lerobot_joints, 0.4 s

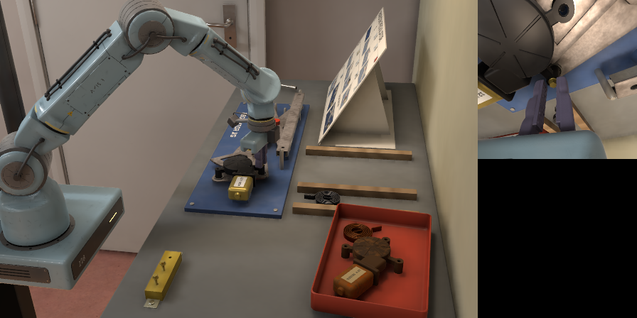R joints -21 42 15 92 -28 55 43, 540 285 52, 0 0 -100, 28 96 0, 14. Torso joints 571. Base. Camera 769 -1006 727, -19 87 -46, 98 20 -4
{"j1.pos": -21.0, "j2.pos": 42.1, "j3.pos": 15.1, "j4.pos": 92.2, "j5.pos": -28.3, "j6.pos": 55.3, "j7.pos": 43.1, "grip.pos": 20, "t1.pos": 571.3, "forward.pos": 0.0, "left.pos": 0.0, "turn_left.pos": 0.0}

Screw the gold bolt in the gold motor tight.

{"j1.pos": -12.9, "j2.pos": 43.9, "j3.pos": 28.1, "j4.pos": 93.2, "j5.pos": -40.8, "j6.pos": 57.8, "j7.pos": -2.0, "grip.pos": 16, "t1.pos": 571.4, "forward.pos": 0.0, "left.pos": 0.0, "turn_left.pos": 0.0}
